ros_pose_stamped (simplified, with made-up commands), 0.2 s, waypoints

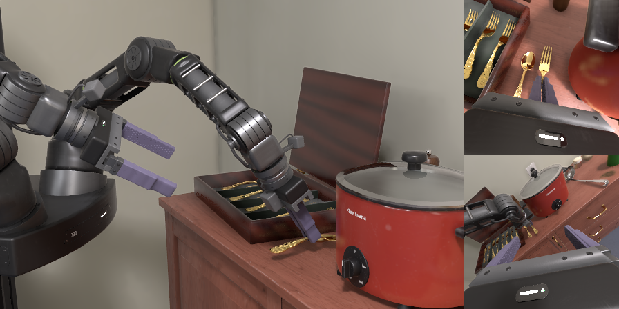R 461 -254 226, 73 45 -52, 34 -89 -30, 110. L 666 -15 41, 38 35 -86, 68 -73 0, 6. Camera 877 -1301 498, -27 94 -22, 96 27 -3
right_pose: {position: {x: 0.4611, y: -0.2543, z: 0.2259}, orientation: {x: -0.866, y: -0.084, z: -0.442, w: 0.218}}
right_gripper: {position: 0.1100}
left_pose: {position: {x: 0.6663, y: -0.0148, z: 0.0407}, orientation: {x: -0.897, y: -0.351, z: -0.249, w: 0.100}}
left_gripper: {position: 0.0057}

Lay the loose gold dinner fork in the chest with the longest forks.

right_pose: {position: {x: 0.4614, y: -0.2546, z: 0.2259}, orientation: {x: -0.866, y: -0.084, z: -0.442, w: 0.217}}
left_pose: {position: {x: 0.6651, y: -0.0090, z: 0.0788}, orientation: {x: -0.897, y: -0.349, z: -0.253, w: 0.100}}
left_gripper: {position: 0.0003}
